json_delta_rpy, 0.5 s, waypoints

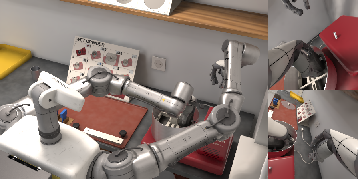R 776 -356 318, 0 0 -100, 53 85 0, 20, tips 16 33 134, 26 69 135, 7 69 135, -11 43 72. L 645 -273 185, -2 3 -100, -100 -5 2, 66, tips 12 -9 134, 26 -91 135, 7 -92 136, -11 -46 60. Base. Camera -511 -596 1197, 72 37 -59, 46 -89 1

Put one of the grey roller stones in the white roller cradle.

{"right": {"position": {"x": -0.4, "y": 0.6, "z": 0.6}, "rotation": {"roll": -0.1, "pitch": 0.0, "yaw": 0.0}, "thumb": {"thumb_x": 0.5, "thumb_y": 0.0, "thumb_z": 0.1}, "index": {"index_x": 0.0, "index_y": 0.7, "index_z": 0.0}, "middle": {"middle_x": -0.1, "middle_y": 0.3, "middle_z": 0.0}, "ring": {"ring_x": 0.0, "ring_y": 0.0, "ring_z": 0.1}}, "left": {"position": {"x": 0.2, "y": 1.1, "z": -29.8}, "rotation": {"roll": -0.1, "pitch": -0.2, "yaw": 0.0}, "grip": 0.50, "thumb": {"thumb_x": 1.0, "thumb_y": -37.0, "thumb_z": -7.0}, "index": {"index_x": -2.1, "index_y": 19.5, "index_z": -1.9}, "middle": {"middle_x": -0.4, "middle_y": 18.0, "middle_z": -3.4}, "ring": {"ring_x": 0.0, "ring_y": 0.3, "ring_z": -0.2}}}
